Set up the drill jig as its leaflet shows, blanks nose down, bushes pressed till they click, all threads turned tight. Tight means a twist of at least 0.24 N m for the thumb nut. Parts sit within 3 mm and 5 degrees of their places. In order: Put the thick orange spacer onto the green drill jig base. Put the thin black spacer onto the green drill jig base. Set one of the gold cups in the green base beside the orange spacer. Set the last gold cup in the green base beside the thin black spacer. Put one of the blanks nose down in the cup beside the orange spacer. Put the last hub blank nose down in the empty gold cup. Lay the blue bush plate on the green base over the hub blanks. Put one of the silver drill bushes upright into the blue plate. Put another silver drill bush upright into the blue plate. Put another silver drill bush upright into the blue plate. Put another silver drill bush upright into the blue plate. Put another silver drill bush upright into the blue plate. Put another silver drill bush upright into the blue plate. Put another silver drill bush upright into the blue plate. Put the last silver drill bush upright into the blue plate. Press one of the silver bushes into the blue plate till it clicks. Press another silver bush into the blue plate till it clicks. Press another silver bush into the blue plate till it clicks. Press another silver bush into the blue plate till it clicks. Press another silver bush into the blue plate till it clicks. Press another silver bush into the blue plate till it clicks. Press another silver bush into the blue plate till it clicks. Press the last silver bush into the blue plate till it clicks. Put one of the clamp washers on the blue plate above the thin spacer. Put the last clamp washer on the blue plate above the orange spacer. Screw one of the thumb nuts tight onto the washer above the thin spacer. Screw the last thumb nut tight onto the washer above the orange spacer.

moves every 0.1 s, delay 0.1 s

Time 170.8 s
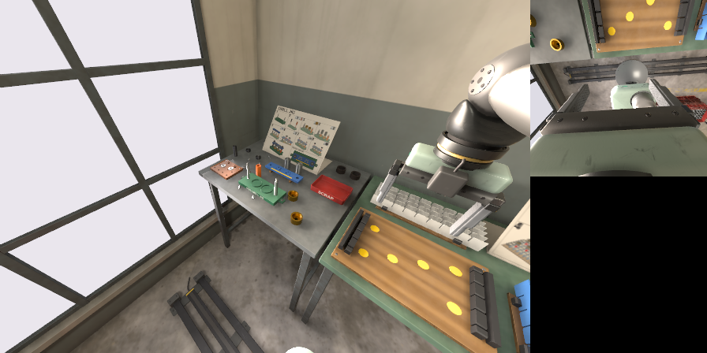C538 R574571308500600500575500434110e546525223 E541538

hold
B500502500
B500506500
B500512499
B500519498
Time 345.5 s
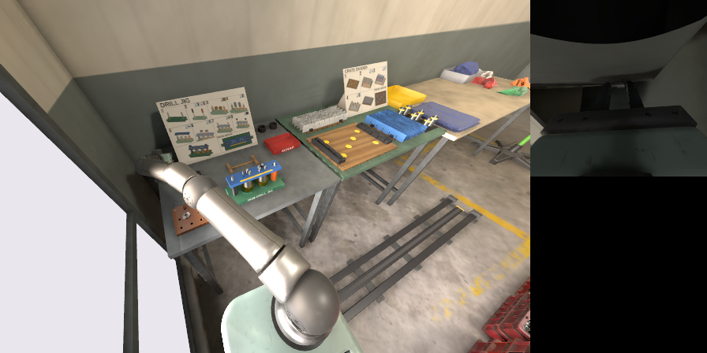C546 R372650432483547587402500481025e455603332 E478546

R500500500500500500497
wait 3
R502494490500500500497
R504486478e508461497
R506481471
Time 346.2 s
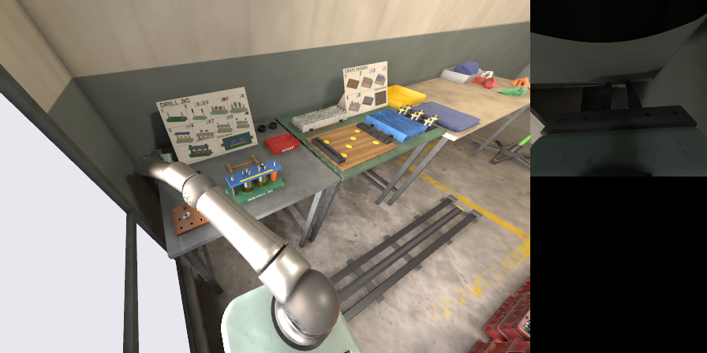C546 R373648429483547587402500481024e457595331 E478546

R507482471
R513484470499501500500
R521488470497503501500
R533494473491508504500
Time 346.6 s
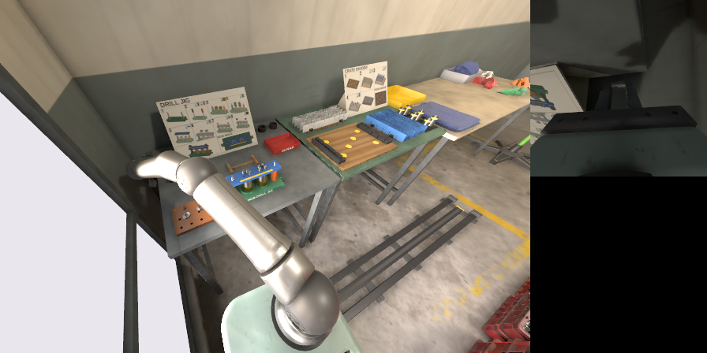C546 R377641416484547587402499482024e462576326 E478546

R543500475484515507500
R547503477480522509500
R546504477479526509500e524482507
R546504477479529508500
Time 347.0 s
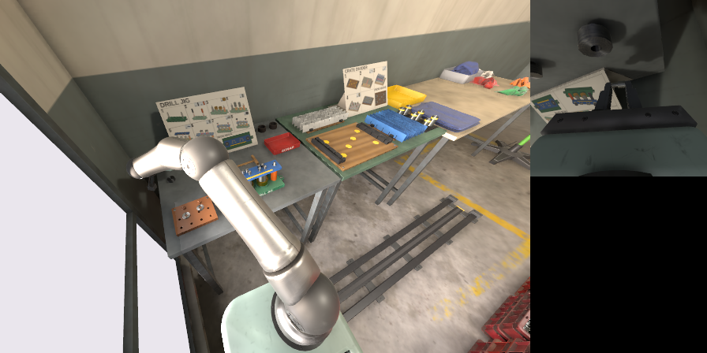C546 R396640405498565576401487508024e473563326 E478546

R546504477481532506500
R545504475483533504500
R546504475485534501500
R547503476487535499500
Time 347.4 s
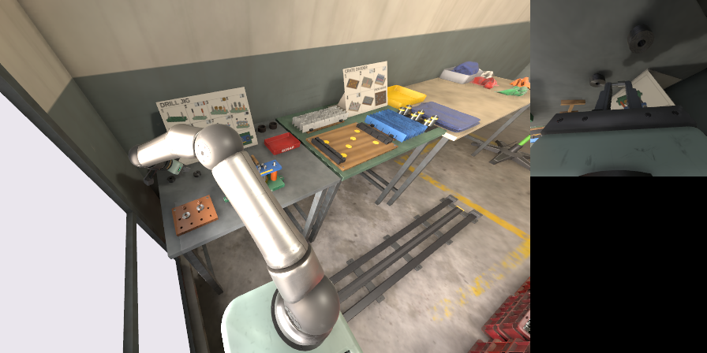C546 R416642395522583552418487556024e479559328 E478546

R545504476490534497500
R542509478493526496500
R536515482495517497500
R522518489497509498500
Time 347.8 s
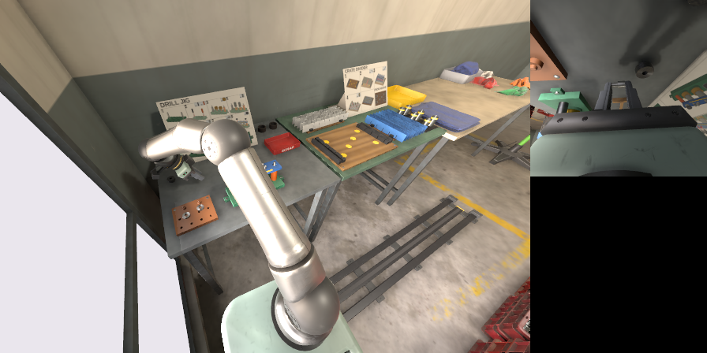C546 R437646384543587526451499587024e483557328 E478546

R508517496
R501512499
R500505500
hold
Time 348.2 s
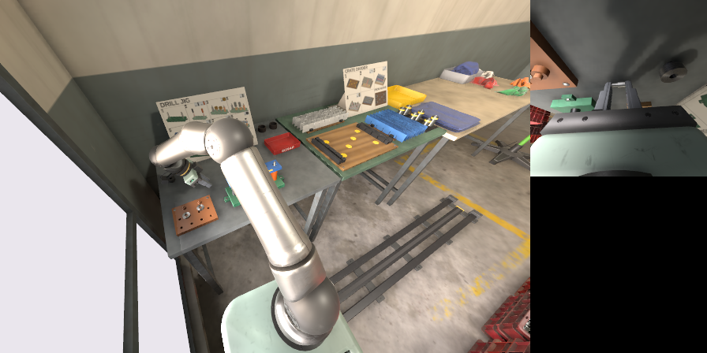C546 R439651383544586524453500588024e482558330 E478546

hold
R500501501500500500509
hold
hold
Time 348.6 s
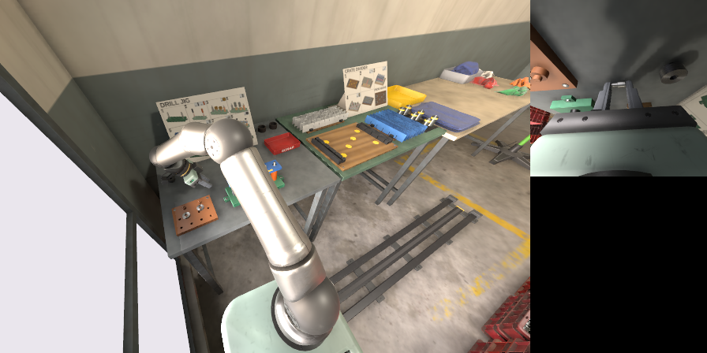C546 R438651383544586524453500588033e482558330 E478546

hold
hold
hold
R500491500498498500500
R500483500494495500500
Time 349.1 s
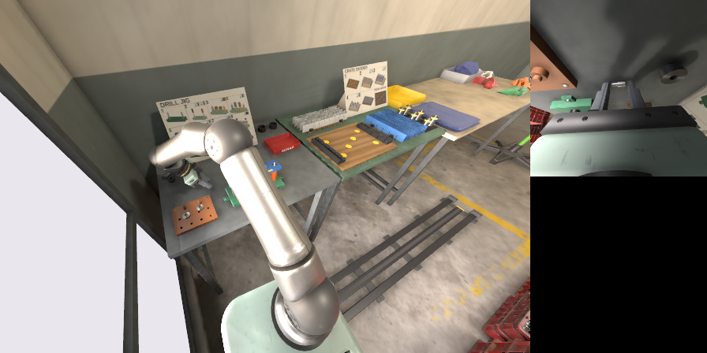C546 R439651383544587523453501588033e483558329 E478546

R500486500486487499500
R498494500478480499489e512509516
R499498501475476501500
R499498500474474502500
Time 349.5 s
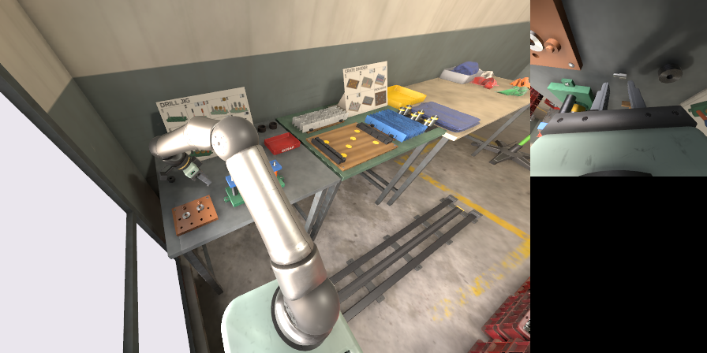C546 R438646383541591511434521572022e488560335 E478546

R498498500474473503500
R498499500474473505500
R499499500475474507500
R498499500476474509500
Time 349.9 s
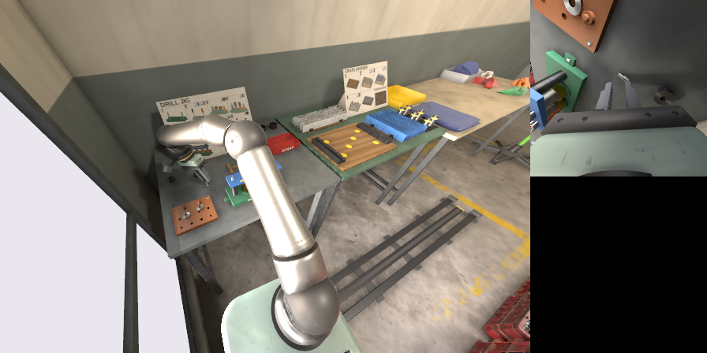C546 R437645383535593490411536528022e491568343 E478546

R498499500476473510500
R499499501476474512500
R498499501477475513500
R498499500480477513500
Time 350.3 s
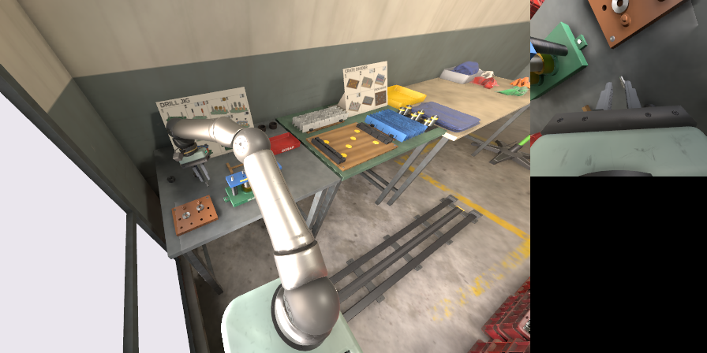C546 R437644383528591469405522479022e493578350 E478546

R497501499485482511500
R499502500489488508500
R499502501494494504500
hold
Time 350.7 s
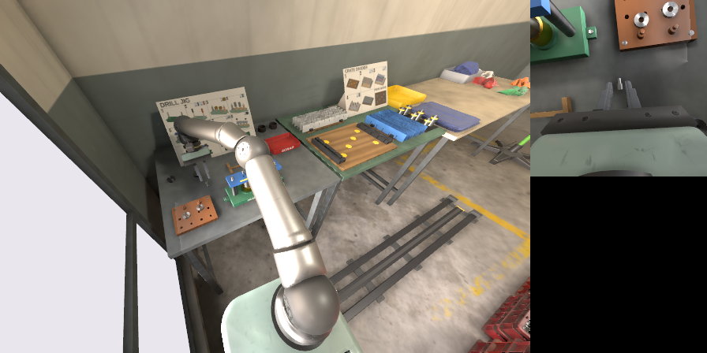C546 R436644383524586456412500453022e492585352 E478546

hold
hold
hold
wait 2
R500507499500501500500
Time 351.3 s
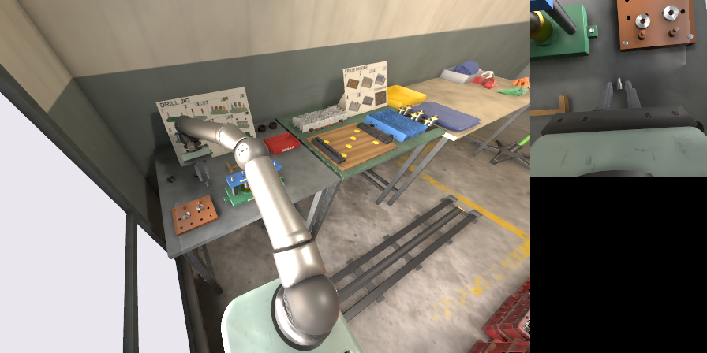C546 R436644383524587456412500453022e491585352 E478546

R500513499500502500500
R501515499500502500500
R501512499500502501500
R500508500
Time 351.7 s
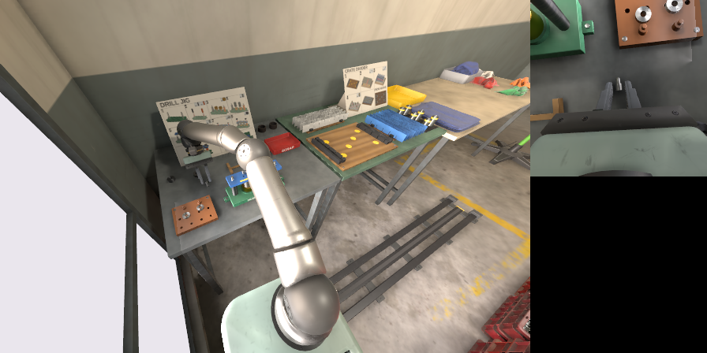C546 R436650383522587455410500456022e493586353 E478546

R500504500
hold
R500501500500500500478
hold
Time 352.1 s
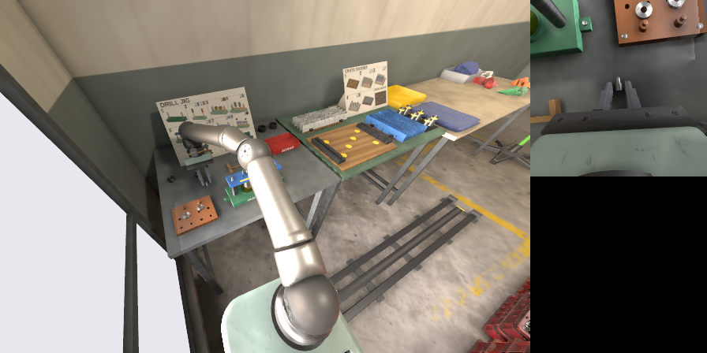C546 R436651383522587455410500456011e493586354 E478546

hold
hold
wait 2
R504489498501500499500
R510476496504501499500e515479498
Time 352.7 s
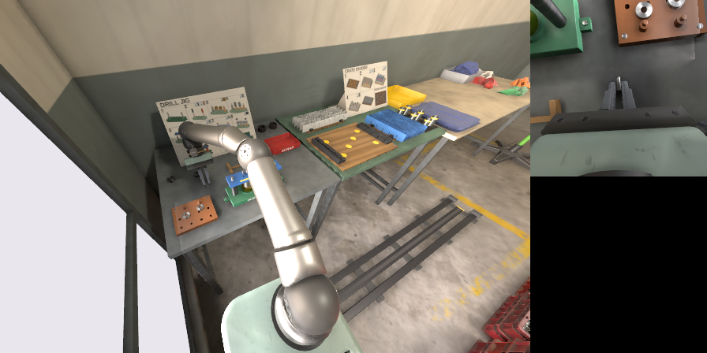C546 R437649382522587455410501456010e494585353 E478546

R519468494512504497500e527459491
R526469493519507495500e532444480
R528471492526509494500
R527473493530511494500
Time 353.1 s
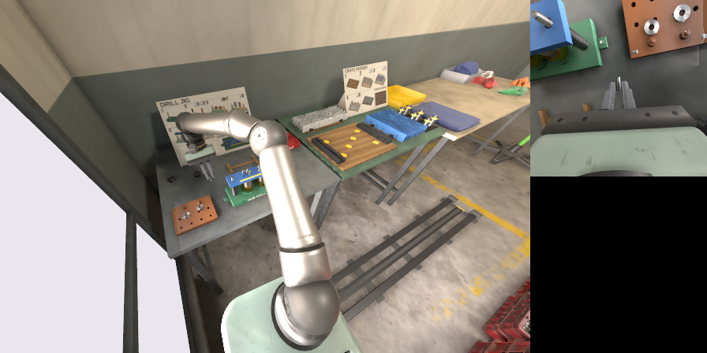C546 R447636380525594478407517468010e507562345 E478546

R526472493532512495500
R526472494533512497500
R525472493534512498500
R525473493534512500500
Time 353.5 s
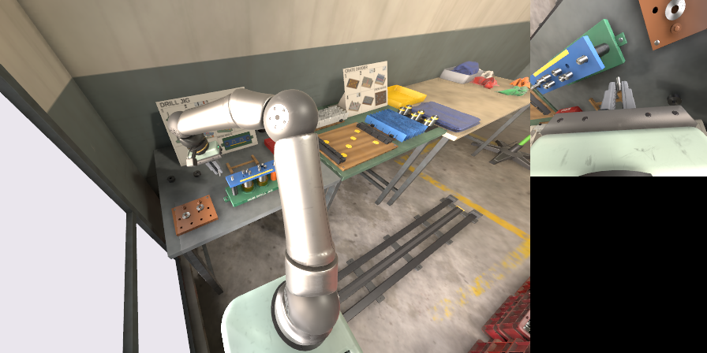C546 R458624377530593522405531498010e514538321 E478546

R526473493533511502500
R527473492533510503500
R528476492534509504500
R530481491533509505500
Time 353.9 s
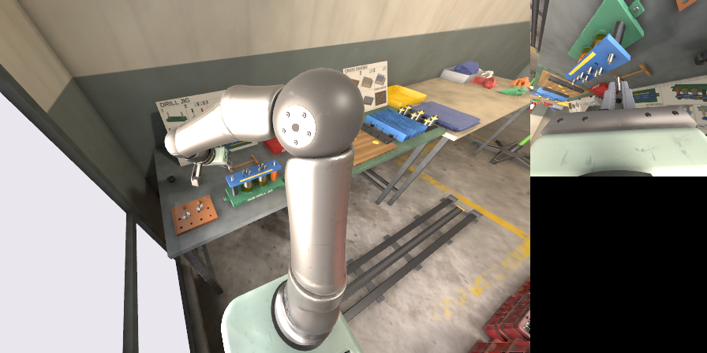C546 R470613374532573561406519527010e517526293 E478546

R529497492528507506500
R524514493522505505500
R515522496514503503500
R505522498506501502500
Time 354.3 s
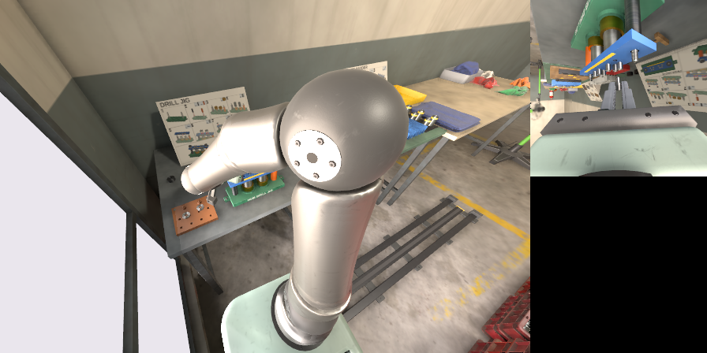C546 R480616370533551580407501537010e517525287 E478546

R501514500502500501500
hold
R500500499
hold
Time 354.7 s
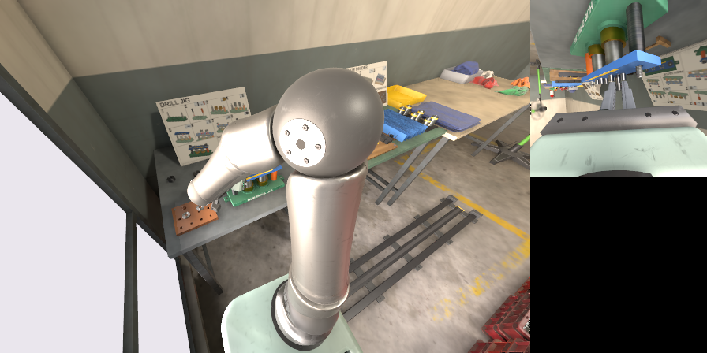C546 R481620370532550581407500537010e516526290 E478546

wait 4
R500503501
R499505502
R499507501
R500506500
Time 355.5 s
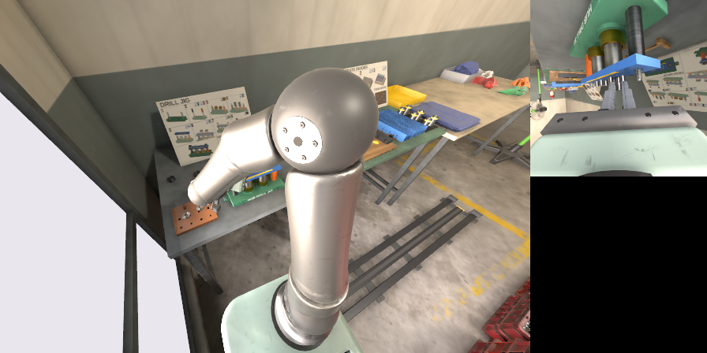C546 R480621371532550581407500537010e515526293 E478546

hold
R500501500
hold
hold
R500503500e501501507
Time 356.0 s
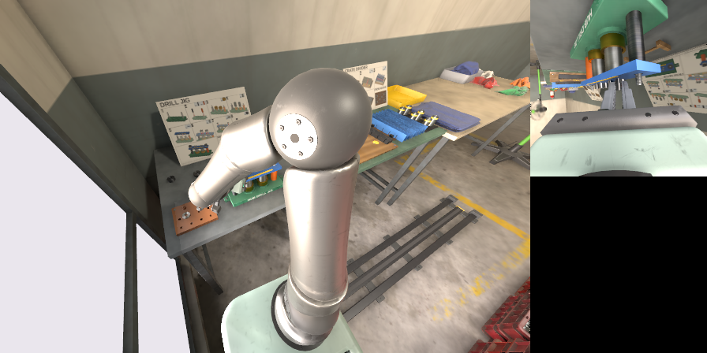C546 R480622371532550581407500537010e515526293 E478546

R500505500
R500504500
R500501500
hold
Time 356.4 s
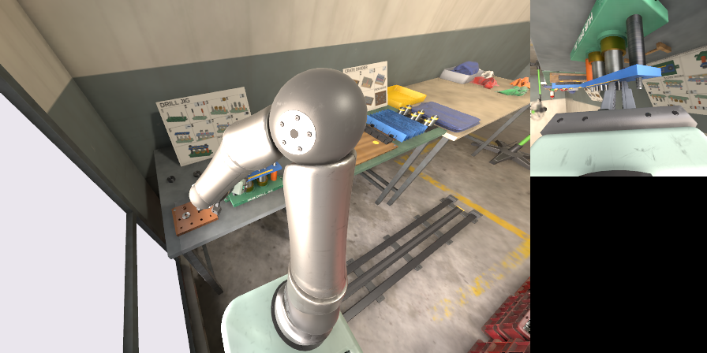C546 R480624371532550581407500537010e515527296 E478546

hold
R500500500500500500510
R500500500500500500508
hold
hold
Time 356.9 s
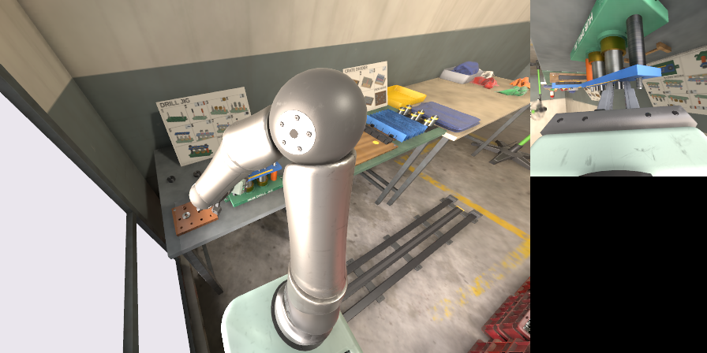C546 R480624371532550581407500537018e515527296 E478546

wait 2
R500490500
R500481500498501502500
R501485499492504509500
R501495500487507515482
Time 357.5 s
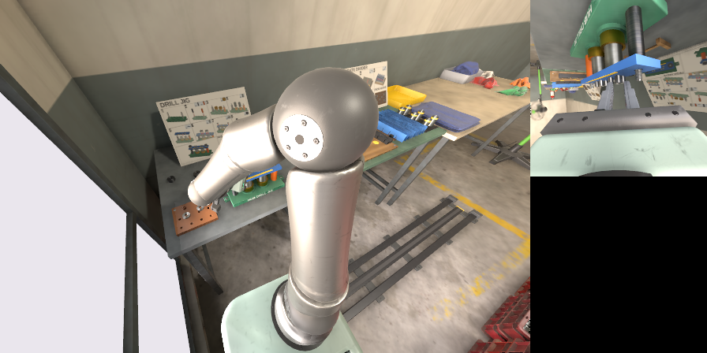C546 R481619371532553579408498539018e517525288 E478546

R501500500483510519500
R500501499480513521500
R500500499479514521500
R500501499478515520500
